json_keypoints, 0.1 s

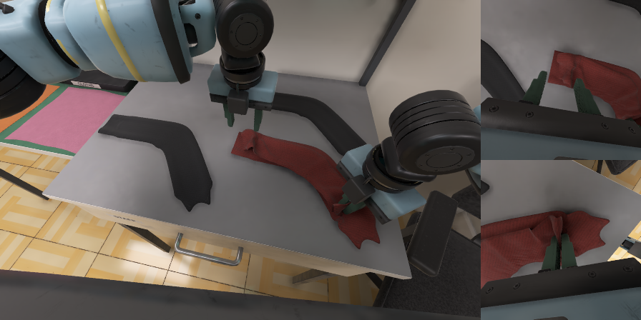R 398 -192 135, 1 0 -100, -89 -45 -1, 5. L 545 25 198, 13 -2 -99, -16 -99 0, 47. Base. Head 5 55. Camera 230 6 504, 57 5 -82, 9 -100 0
{"right": {"points": [397.0, -191.4, 254.8, 409.2, -186.0, 134.9, 386.9, -197.2, 134.7]}, "left": {"points": [529.1, 27.7, 317.2, 539.6, -7.9, 198.2, 550.2, 58.5, 198.3]}, "base": [0.0, 0.0, 0.000], "head": [0.085, 0.959]}

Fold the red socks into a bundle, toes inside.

{"right": {"points": [398.5, -191.3, 257.8, 411.4, -185.6, 137.9, 387.8, -197.4, 137.7]}, "left": {"points": [529.5, 27.6, 317.1, 540.0, -7.9, 198.1, 550.5, 58.5, 198.2]}, "head": [0.083, 0.958]}
